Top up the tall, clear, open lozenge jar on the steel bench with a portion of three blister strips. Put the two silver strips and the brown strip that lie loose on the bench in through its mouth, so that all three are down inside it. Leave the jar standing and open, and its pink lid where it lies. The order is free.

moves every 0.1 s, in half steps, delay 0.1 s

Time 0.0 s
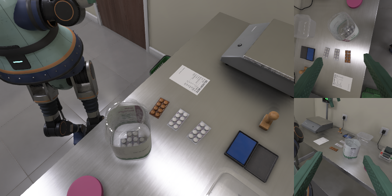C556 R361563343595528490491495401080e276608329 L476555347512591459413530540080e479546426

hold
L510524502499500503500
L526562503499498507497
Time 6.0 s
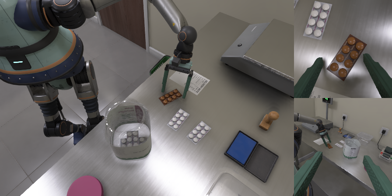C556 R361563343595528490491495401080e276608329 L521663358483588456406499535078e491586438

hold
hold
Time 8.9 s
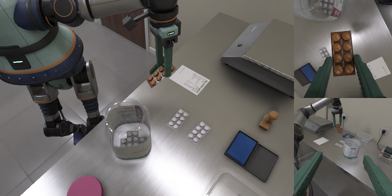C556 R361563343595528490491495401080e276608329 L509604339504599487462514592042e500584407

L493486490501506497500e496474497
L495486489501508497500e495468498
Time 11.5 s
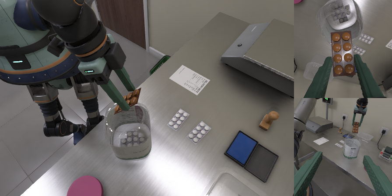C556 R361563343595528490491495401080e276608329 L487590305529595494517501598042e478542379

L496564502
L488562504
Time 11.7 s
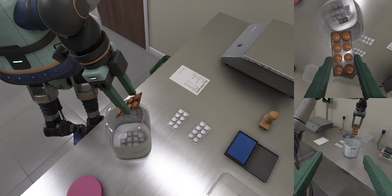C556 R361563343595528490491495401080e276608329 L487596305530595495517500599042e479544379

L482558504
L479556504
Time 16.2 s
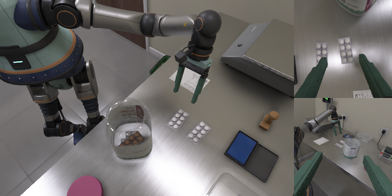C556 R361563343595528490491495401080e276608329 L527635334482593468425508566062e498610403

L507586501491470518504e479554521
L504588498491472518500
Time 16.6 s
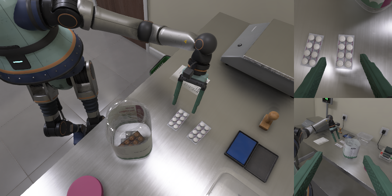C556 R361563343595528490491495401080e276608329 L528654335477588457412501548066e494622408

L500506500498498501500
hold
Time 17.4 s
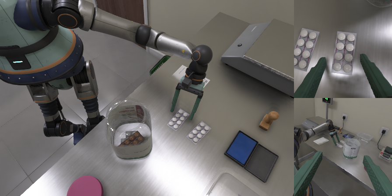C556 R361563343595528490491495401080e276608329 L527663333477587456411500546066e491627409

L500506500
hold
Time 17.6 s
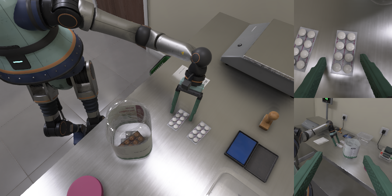C556 R361563343595528490491495401080e276608329 L527664333477587456411500546066e491628409

L500500500500500500474
hold
hold
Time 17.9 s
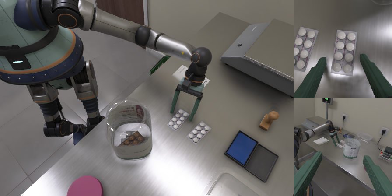C556 R361563343595528490491495401080e276608329 L527664333477587456411500546066e491628409

hold
hold
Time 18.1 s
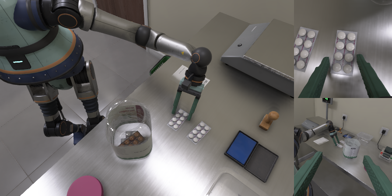C556 R361563343595528490491495401080e276608329 L527664333477587456411500546048e491628409

L500500500500500500495
hold
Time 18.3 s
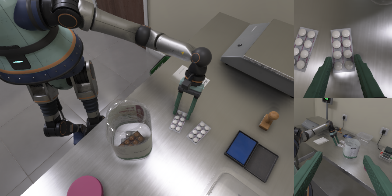C556 R361563343595528490491495401080e276608329 L527664333477587456411500546043e491628409

hold
L497460499506512490490
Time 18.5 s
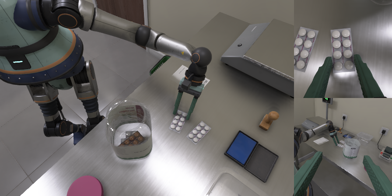C556 R361563343595528490491495401080e276608329 L527664333477587456411500546042e491628409

L493418499511524481500
L490400498513528478500
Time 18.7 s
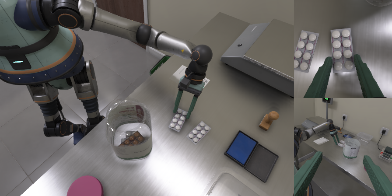C556 R361563343595528490491495401080e276608329 L526658333479589460414503551042e492626409

L490406498513526480500
L491404496513526480500
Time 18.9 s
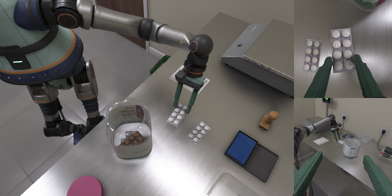C556 R361563343595528490491495401080e276608329 L525648333483593466420507560042e495619408

L488406495513526480500
L485408492513526480500
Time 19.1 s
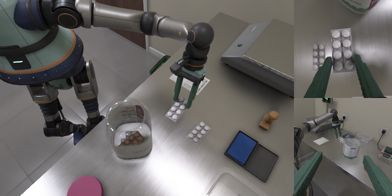C556 R361563343595528490491495401080e276608329 L524637332487595472428510568042e498611406

L481408489513526480500
L480408487513526480500
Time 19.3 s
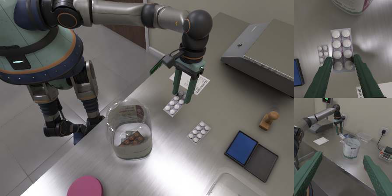C556 R361563343595528490491495401080e276608329 L523627331492597478436512576042e500601404

L477408485513528480500
L472410480513528480500
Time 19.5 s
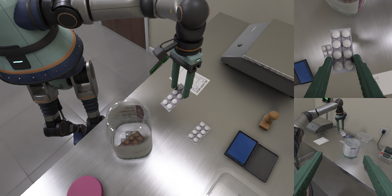C556 R361563343595528490491495401080e276608329 L520616330498599484445512582042e501589402

L466414477512526479500
L460418473512526479500
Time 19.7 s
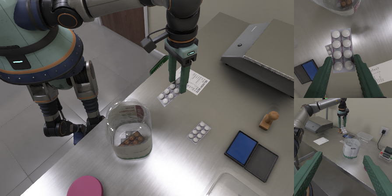C556 R361563343595528490491495401080e276608329 L517606327504599489455512588042e499577399

L454422467512526479500
L447436461513526480500
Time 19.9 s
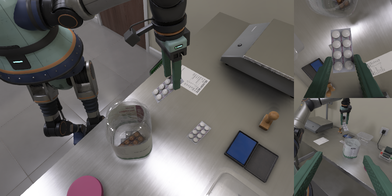C556 R361563343595528490491495401080e276608329 L512597324512599492465511593042e496566396

L438448455513528480500e450422453
L431464451513528480500
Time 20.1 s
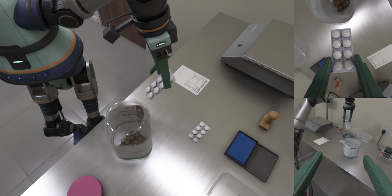C556 R361563343595528490491495401080e276608329 L506591320519598496475509596042e492557391

L428480449512526479500
L429498448511524481500
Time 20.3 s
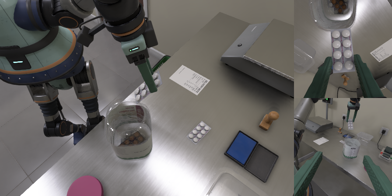C556 R361563343595528490491495401080e276608329 L498587314527596499486505599042e486550385

L437510453512522483500
L461508470506514490500
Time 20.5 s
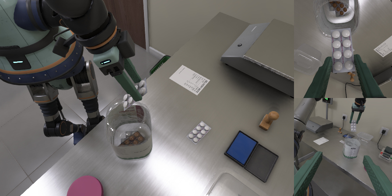C556 R361563343595528490491495401080e276608329 L491587308534594500495501600042e480545379

L488502490501506497500
hold
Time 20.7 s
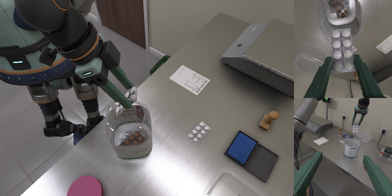C556 R360563343595528490491495401080e276608329 L487588306537593501500500600042e477543375

hold
L500500500
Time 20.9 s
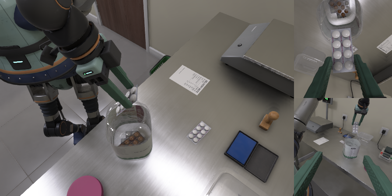C556 R361563343595528490491495401080e276608329 L487588306536593500500500600042e477543375

hold
L501516502
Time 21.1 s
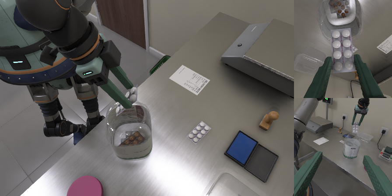C556 R361563343595528490491495401080e276608329 L487588306536593500500500600042e477544375

L501542502
L498560501
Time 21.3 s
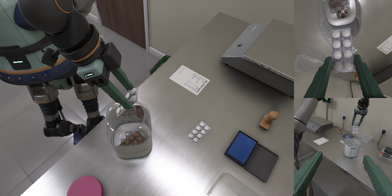C556 R361563343595528490491495401080e276608329 L487591306536593500500500600042e477544376

L492562502
L487556500
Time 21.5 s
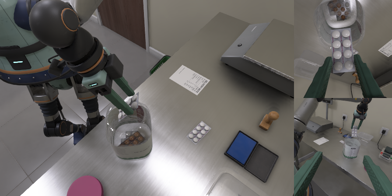C556 R361563343595528490491495401080e276608329 L487598306537593500500500600042e479546376

L482554500
L485556501e513518494
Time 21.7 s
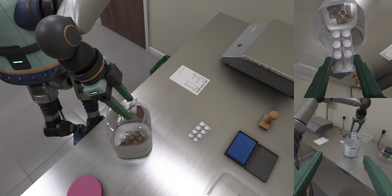C556 R361563343595528490491495401080e276608329 L485604306537593500500500600042e480547376

L496556500
L506556499
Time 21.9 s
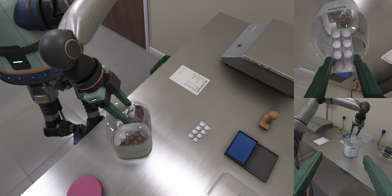C556 R361563343595528490491495401080e276608329 L484610306537593500500500600042e481549375

L513556500
L514552502
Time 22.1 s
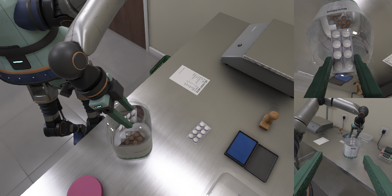C556 R361563343595528490491495401080e276608329 L485617306536593500500500600042e483551374

L515546499
L513534500500500500510
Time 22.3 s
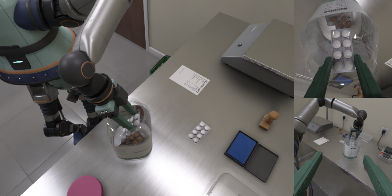C556 R361563343595528490491495401080e276608329 L487622306536593500500500600042e484553374

L505516502500500500506
hold
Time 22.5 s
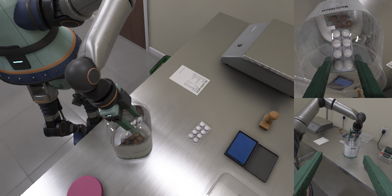C556 R361563343595528490491495401080e276608329 L488625306536593500500500600049e485554373

hold
hold
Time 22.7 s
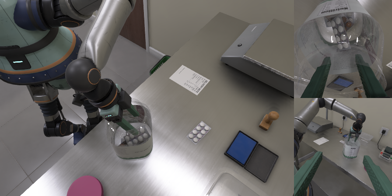C556 R361563343595528490491495401080e276608329 L488626306536593500500500600048e485555373

hold
hold
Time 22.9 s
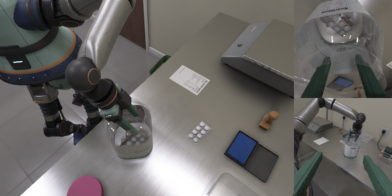C556 R361563343595528490491495401080e276608329 L488626306536593500500500600048e485555374

hold
L488468499
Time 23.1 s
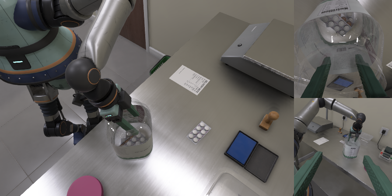C556 R361563343595528490491495401080e276608329 L488625306536593500500500600048e485555374

L477436498
L469422500
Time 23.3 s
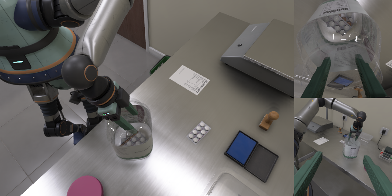C556 R361563343595528490491495401080e276608329 L486621306536593500500500600048e484554374

L470422502500498500500e484476504
L479420502494490505500
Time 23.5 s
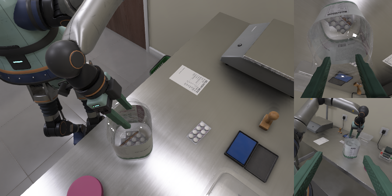C556 R361563343595528490491495401080e276608329 L483612306536593500500500600048e482550374

L491424504490480512503
L523442511487474515500
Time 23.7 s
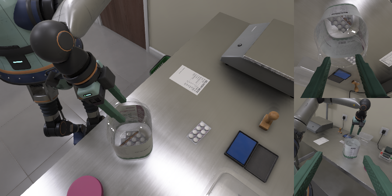C556 R361563343595528490491495401080e276608329 L481603306534594499495503600048e481548375

L554464514486472516505
L573484517487472518500
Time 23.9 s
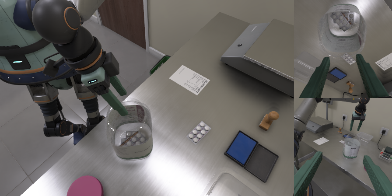C556 R360563343595528490491495401080e276608329 L485597308528596497484508598053e482547378

L578496517487472518503
L578506517486470516500
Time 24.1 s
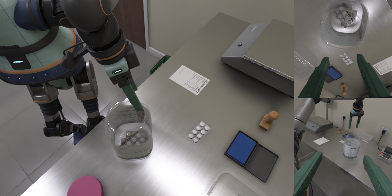C556 R361563343595528490491495401080e276608329 L493596310521598495473511595056e485550382

L575516516487470515503
L572526515487472515500
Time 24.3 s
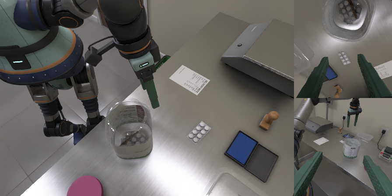C556 R361563343595528490491495401080e276608329 L501597312516598491461514591059e489553386

L572534514486472516503
L566542512485472514500
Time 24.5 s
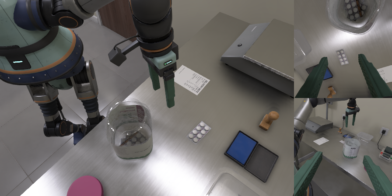C556 R361563343595528490491495401080e276608329 L509601313511599488450516585062e492558389

L562550512485470514503
L557556512486470516500
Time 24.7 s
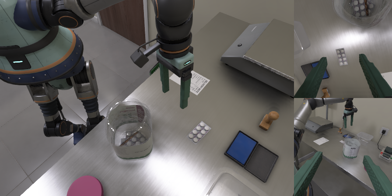C556 R361563343595528490491495401080e276608329 L517606315506598483440517578065e494563391

L554560509486472516503
L548564507486472516500
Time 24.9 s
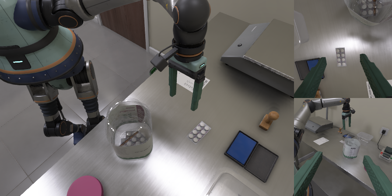C556 R361563343595528490491495401080e276608329 L523612316502598478431517570068e497568394

L544566507486472516503
L541568506486472516500
